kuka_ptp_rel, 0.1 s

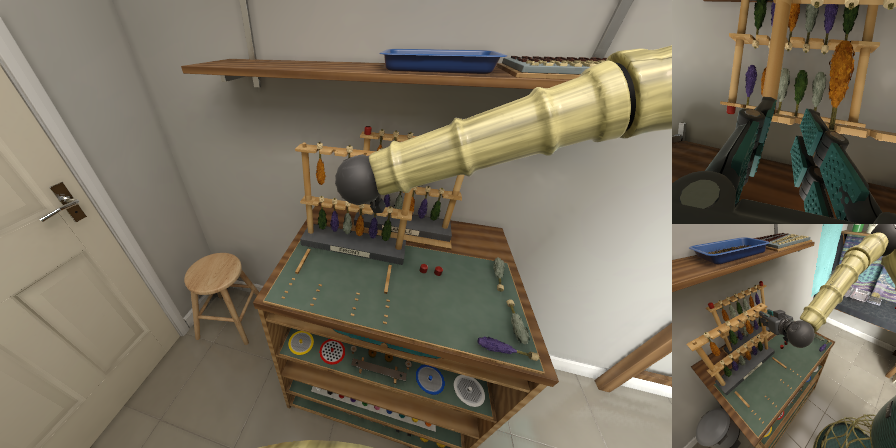R joints 130 19 61 120 -131 -92 127, 759 0 368, 91 -29 -29, 33 93 13, 28. Torso joints 645. Camera 135 18 648, 78 17 -60, 21 -98 0

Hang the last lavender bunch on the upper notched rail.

PTP_REL {A1 -0.63, A2 1.71, A3 0.60, A4 0.84, A5 2.31, A6 -0.47, A7 1.50}
